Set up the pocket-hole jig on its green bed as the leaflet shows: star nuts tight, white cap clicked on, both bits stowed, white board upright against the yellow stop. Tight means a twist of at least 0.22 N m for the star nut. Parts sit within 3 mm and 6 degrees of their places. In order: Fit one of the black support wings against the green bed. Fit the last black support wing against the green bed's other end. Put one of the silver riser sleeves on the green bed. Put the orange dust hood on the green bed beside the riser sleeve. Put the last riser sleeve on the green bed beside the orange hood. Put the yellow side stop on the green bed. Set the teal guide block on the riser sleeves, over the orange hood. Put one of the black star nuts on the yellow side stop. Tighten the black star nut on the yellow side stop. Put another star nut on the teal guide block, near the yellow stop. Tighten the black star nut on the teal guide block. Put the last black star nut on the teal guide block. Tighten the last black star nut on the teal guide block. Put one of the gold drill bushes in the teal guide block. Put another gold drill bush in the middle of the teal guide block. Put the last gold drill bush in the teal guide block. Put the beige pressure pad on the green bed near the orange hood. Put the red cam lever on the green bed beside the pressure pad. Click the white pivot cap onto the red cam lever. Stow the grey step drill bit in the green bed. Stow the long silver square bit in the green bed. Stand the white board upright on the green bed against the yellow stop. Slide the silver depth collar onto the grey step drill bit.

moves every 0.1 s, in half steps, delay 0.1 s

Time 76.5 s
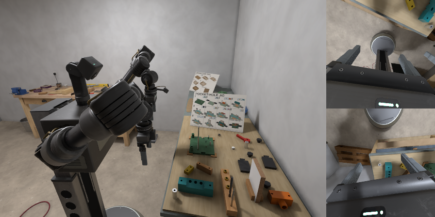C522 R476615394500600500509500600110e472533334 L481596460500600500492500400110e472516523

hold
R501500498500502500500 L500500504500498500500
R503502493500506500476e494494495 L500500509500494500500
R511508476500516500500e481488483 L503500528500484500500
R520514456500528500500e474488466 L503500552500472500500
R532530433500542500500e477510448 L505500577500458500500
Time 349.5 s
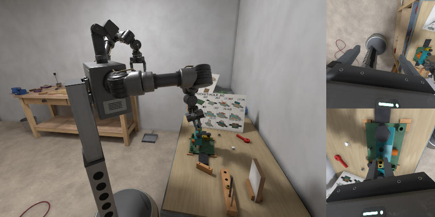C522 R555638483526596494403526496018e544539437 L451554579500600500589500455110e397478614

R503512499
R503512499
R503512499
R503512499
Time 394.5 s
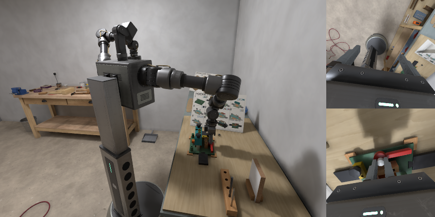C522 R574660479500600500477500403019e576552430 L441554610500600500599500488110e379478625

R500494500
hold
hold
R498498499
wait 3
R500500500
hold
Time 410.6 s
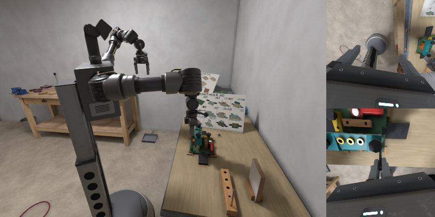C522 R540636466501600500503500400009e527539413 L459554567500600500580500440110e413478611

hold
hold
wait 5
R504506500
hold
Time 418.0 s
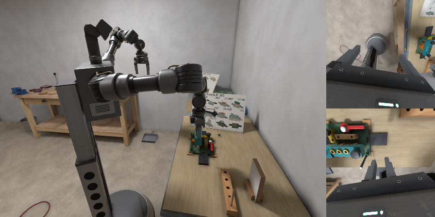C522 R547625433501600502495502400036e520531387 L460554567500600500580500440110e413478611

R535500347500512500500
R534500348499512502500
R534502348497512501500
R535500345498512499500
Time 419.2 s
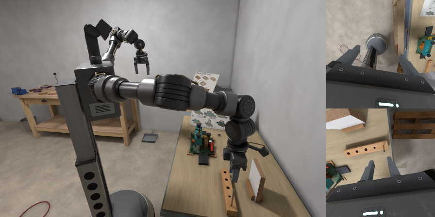C522 R563627365500600501477501403037e505535361 L459554567500600500580500440110e413478611

R503540488e506530507
R502528496e503522503
R502514501
R499504502
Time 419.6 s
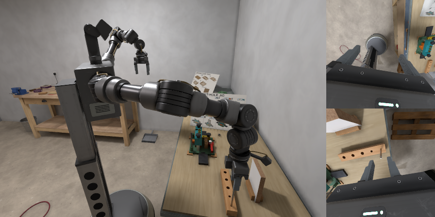C522 R563633364500600500477500403037e506540362 L460554567500600500580500440110e413478611

hold
hold
hold
hold
R500504500
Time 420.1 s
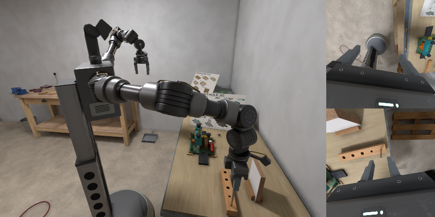C522 R563633364501600500477500403037e506540361 L459554567500600500580500440110e413478611

R500510500501502503500
R500526500
R500540500
R500552500
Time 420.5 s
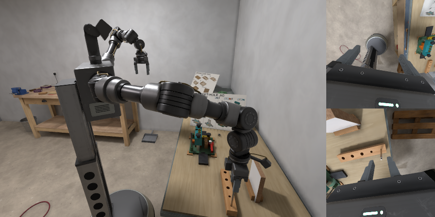C522 R563637364499600501477501403037e507542363 L459554567500600500580500440110e413478611

R500554500498500499482
R500546500
R500534500
R500520500
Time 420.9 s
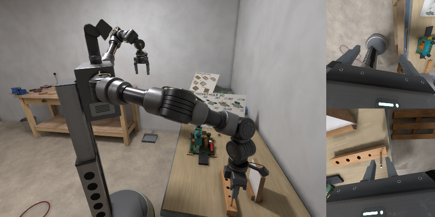C522 R563646364500600500477500403019e509547365 L460554567500600500580500440110e413478611

hold
R500502500
hold
R498500499500500500481
hold
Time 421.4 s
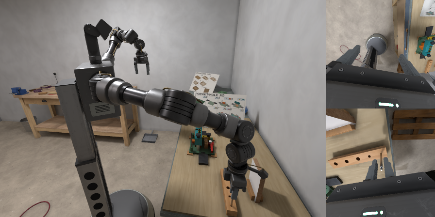C522 R563647364500600500477500403018e509548365 L459554567500600500580500440110e413478611

hold
hold
hold
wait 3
R500492500
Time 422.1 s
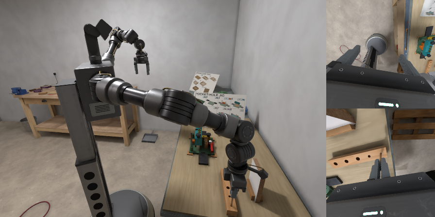C522 R563647364500600500477500403006e509548365 L459554567500600500580500440110e413478611

R500478500
R500448500
R499420502
R499398513
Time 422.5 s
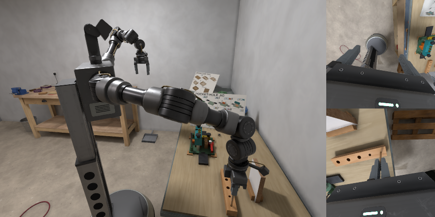C522 R563637364500600500477500403006e507543363 L460554567500600500580500440110e413478611

R497390527
R496386557
R493388589e500438509
R491396621e510430526
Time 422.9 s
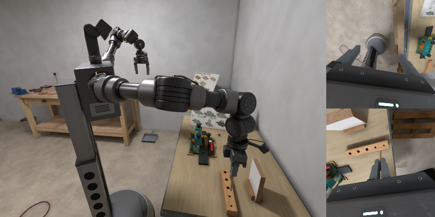C522 R562618373500600500477500403006e505533361 L459554567500600500580500440110e413478611

R488408642e520426544
R488436653e527438556
R486464656501500503500e536458567
R484488655e541476574
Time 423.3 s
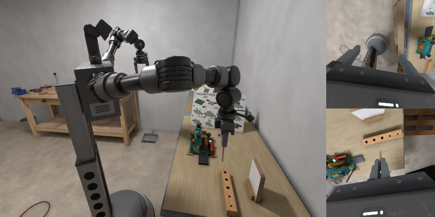C522 R560605404500600500477500403006e509521370 L459554567500600500580500440110e413478611

R487498654e541474584
R487500654e541478593
R486500656e540482601
R485498658
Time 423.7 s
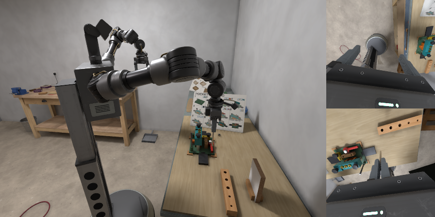C522 R558605429499600500476500403006e517517387 L460554567500600500580500440110e413478611

R486498656
R485498654
R486500652
R486500652
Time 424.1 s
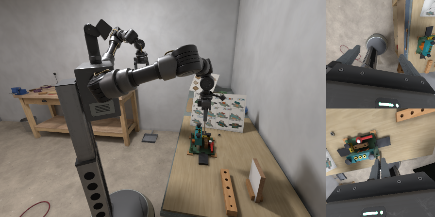C522 R554604462499600500477500403006e523517409 L459554567500600500580500440110e413478611

R489500651e506502637
R488498648500502500500e493490642
R486500641e483492639
R487510626e480508625
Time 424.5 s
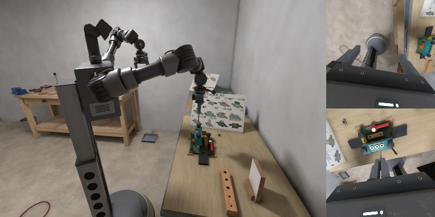C522 R552604489499600499476499403006e522516436 L459554567500600500580500440110e413478611

R491526608e481528604
R494556581e487548586
R496580557e494566561
R498598534
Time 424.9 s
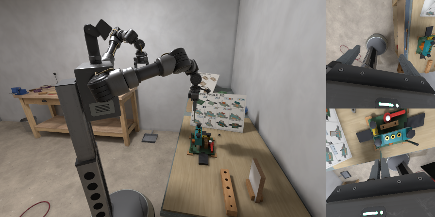C522 R550613503499600499476499403006e519525454 L459554567500600500580500440110e413478611

R501596518
R499582506
R499562502
R498536499
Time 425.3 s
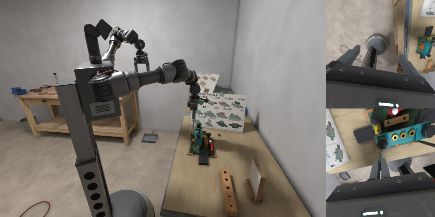C522 R550629506499600500476499403006e519536458 L460554567500600500580500440110e413478611

R501518498
hold
R500502500
hold
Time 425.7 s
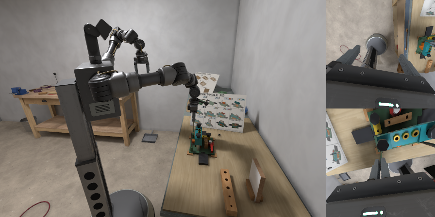C522 R550632506499600500476500403006e519538458 L459554567500600500580500440110e413478611

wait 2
R498502499
R496506498
R495510498500498500500
R495510498
R496512498
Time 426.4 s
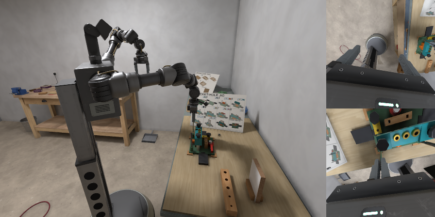C522 R550633506499600500476500403006e519539458 L459554567500600500580500440110e413478611

R498512499
R500510500
R500508500
R500508500
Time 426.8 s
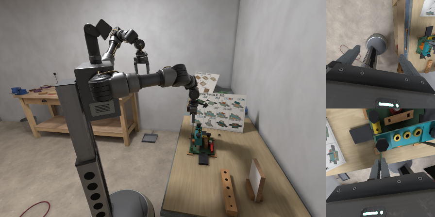C522 R549635506499600500476500403006e519540458 L459554567500600500580500440110e413478611

R500510500
R501510498
R501510498
hold
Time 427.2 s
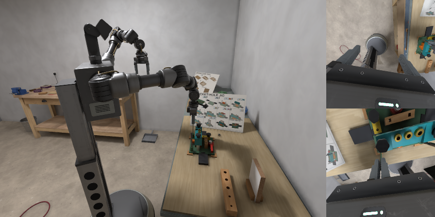C522 R550637506499600500477500403006e519542458 L459554567500600500580500440110e413478611

hold
R498500499
hold
hold
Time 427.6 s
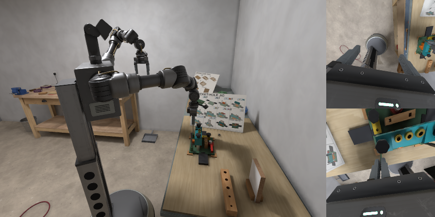C522 R550638505499600500476500403006e519542458 L459554567500600500580500440110e413478611

R500506500
R500514500
R500526500
R500530500
R498526499
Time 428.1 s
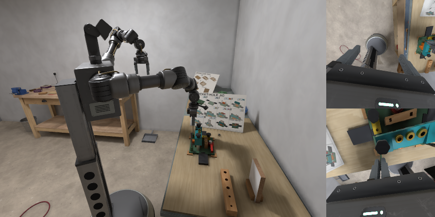C522 R550642505499600500477500403006e519545459 L459554567500600500580500440110e413478611

R498516499
hold
hold
hold
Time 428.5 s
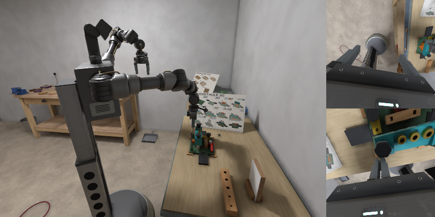C522 R549644505499600500477500403006e519547459 L459554567500600500580500440110e413478611

hold
hold
R500500500500500500515
hold
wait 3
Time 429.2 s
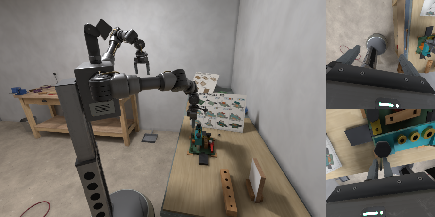C522 R549644505499600500476500403021e519547459 L459554567500600500580500440110e413478611

hold
R500488500
R500470500
R500438500
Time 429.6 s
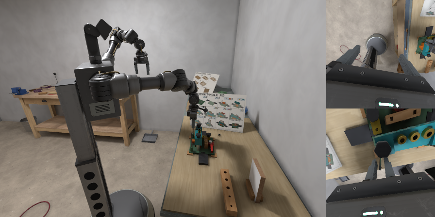C522 R549643506499600500477500403021e519545459 L459554567500600500580500440110e413478611

R499406497
R501400498500500500528
R498424499
R498462499
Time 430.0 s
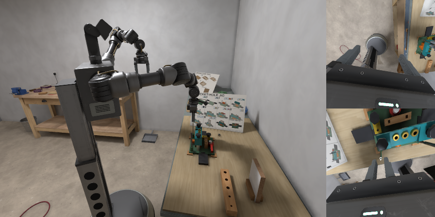C522 R550627505500600500477500403024e520534456 L459554567500600500580500440110e413478611

R500486500
hold
hold
hold
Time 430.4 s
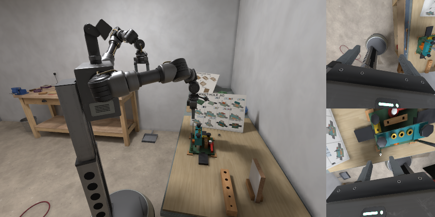C522 R550624506499600500476500403049e520533456 L459554567500600500580500440110e413478611

hold
hold
B504500502
B515500506
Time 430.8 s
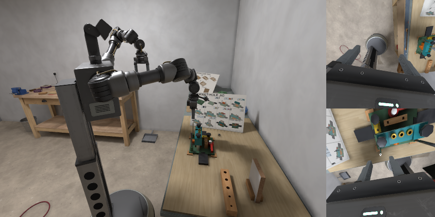C522 R550624506499600500477500403049e520533456 L459554567500600500580500440110e413478611

B530500512
R507504503 B543501518
B553501522
B557501523
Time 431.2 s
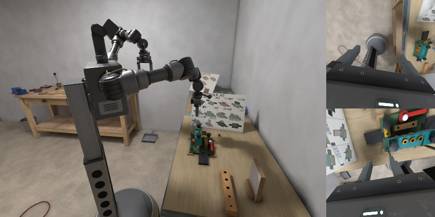C522 R563624518500600500481500402049e536533467 L470554575501600500583500444110e422478617

B555501521
B547501519
B534500514
B520500508
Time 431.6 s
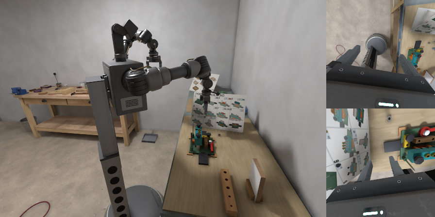C522 R581625535499600499487499401049e555533482 L485554588500600500586500449110e433478625

hold
hold
hold
hold
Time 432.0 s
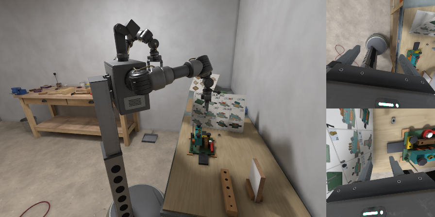C522 R580624535499600500487500401049e556533483 L484554587500600500586500449110e434478626

hold
hold
hold
hold
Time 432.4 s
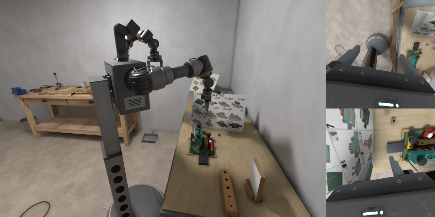C522 R581624536499600500487500401049e556533483 L485554588500600500586500449110e434478626

R497498497
R499498493500502500500
R502500486500506500500
R507500459500514500500
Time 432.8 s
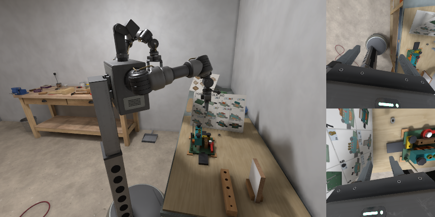C522 R580624534499600500485500401049e557533482 L484554587500600500586500449110e433478626

R510502430500522500500
R513500394500532500500
R514500368500540500500
R517498352500546500500
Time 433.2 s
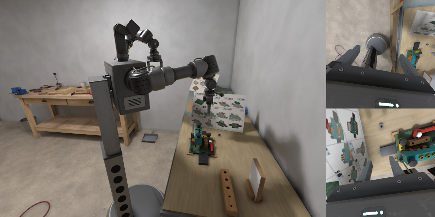C522 R583624514500600500464500407049e564532464 L484554587500600500586500449110e433478626

R518500345500548500500e524498351
R519500348500548500500e512496354
R518500350499548502500e501498358
R516500349499548502500e491500360
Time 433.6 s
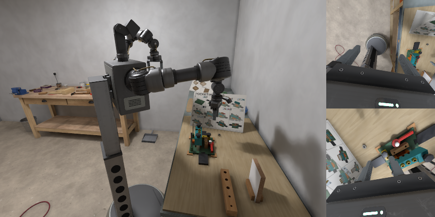C522 R587624485500600500436500423049e567532435 L484554587500600500586500449110e433479626

R517500347500548500500
R518500344500550500500
R519500346500548500500
R519500348499548502500
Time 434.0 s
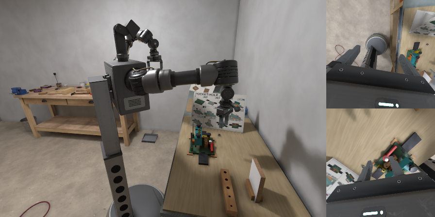C522 R590624460500600501417500444049e562533410 L484554587500600500586500449110e433479626

R518500350498548499500e456502394
R517500347498550499500
R517500347498548499500
R517500347500548500500
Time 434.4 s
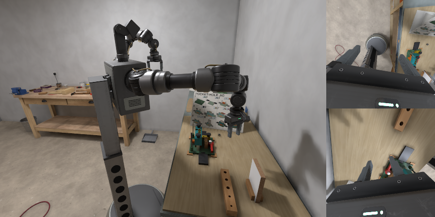C522 R594624428500600500403500476049e554534390 L484554587500600500586500449110e433479625

R517500347500548500500
R517500352500548500500
R515500360498544499500e463504455
R514500381498538499500
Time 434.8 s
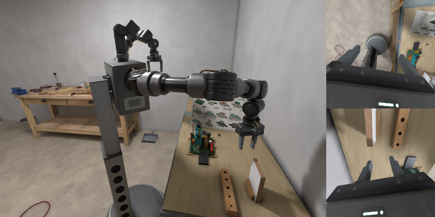C522 R597624403500600501400500503049e545537378 L484554587500600500586500449110e433479625

R512500400498532499500
R509500423498526499500
R508502444500518500500
R506506468500510500500
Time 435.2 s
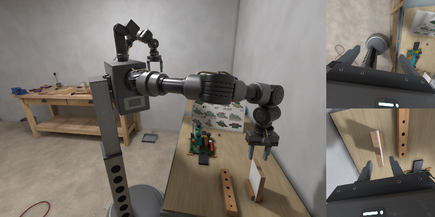C522 R599624387500600501402500521049e542537374 L484554587500600500586500449110e433478626

R503510484
R500510496498502499500
R500506500
hold
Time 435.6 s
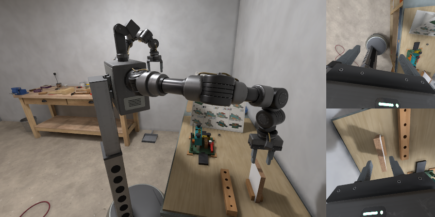C522 R599626385500600500403500523049e542538374 L484554587500600500586500449110e433478626

R500500500
hold
hold
R499508502
R498516504499500502500
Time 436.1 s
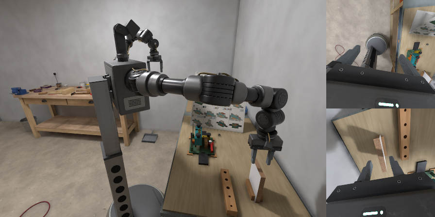C522 R599627385500600500403500523049e542538374 L484554587500600500586500449110e433478626

R498534504
R501548503500500500482
R500554500
R500546500
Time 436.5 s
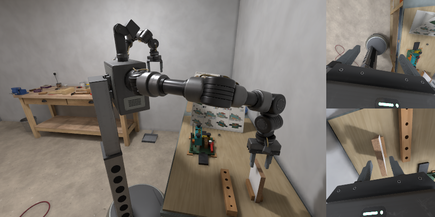C522 R599634385500600500403500523045e544542376 L484554587500600500586500449110e433478626

R500530500
R499516502
hold
hold
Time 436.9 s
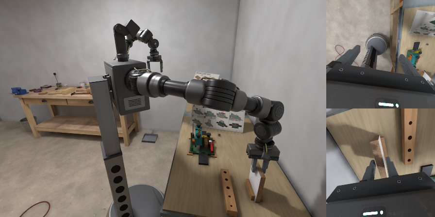C522 R599639385500600500403500523031e544543377 L484554587500600500586500449110e433478626

R500500500
R501500498500500500470
hold
hold
hold
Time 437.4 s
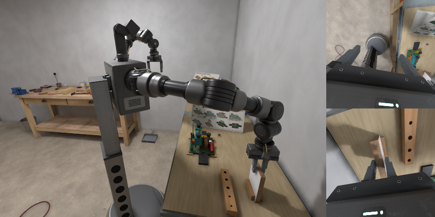C522 R599639385500600500403500523018e544543377 L484554587500600500586500449110e433478626

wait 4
R499490502
R499476502
R500442500
R499414502
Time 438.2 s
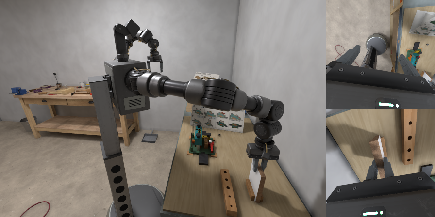C522 R599635385500600500403500523018e544542376 L485554587500600500586500449110e433478626

R498400505e489458491
R493406515e492462494
R484432539e492470494
R476464568e495476498
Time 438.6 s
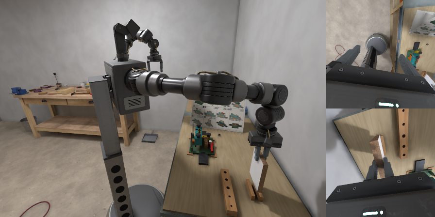C522 R598619387500600500403500523018e541535374 L484554587500600500586500449110e434478626

R464488604e502480505
R454494631
R446496647
R445498651e534480542
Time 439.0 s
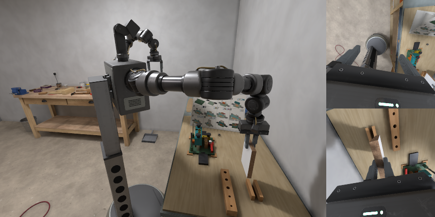C522 R591616406500600499403501523018e543532376 L484554587500600500586500449110e433478625

R443500654e542470557
R444498652e549472571
R442498652e553482581
R444498652e555484595
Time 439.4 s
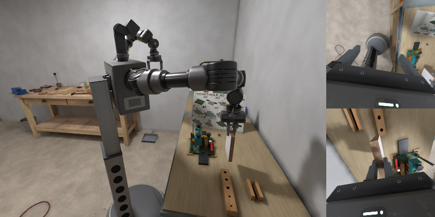C522 R580616438500600499403501523018e552528388 L484554587500600500586500449110e434478626

R445500651e555486606
R445500644e551490615
R450498635e543490614
R455500618e533492605
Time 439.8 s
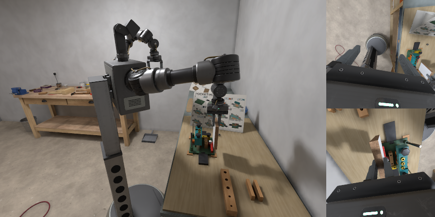C522 R571616462500600499403500523018e561525409 L484554587500600500586500449110e434478626

R468500591e522496587
R475504565e515502564
R484518539e510512540
R492532523e509520524
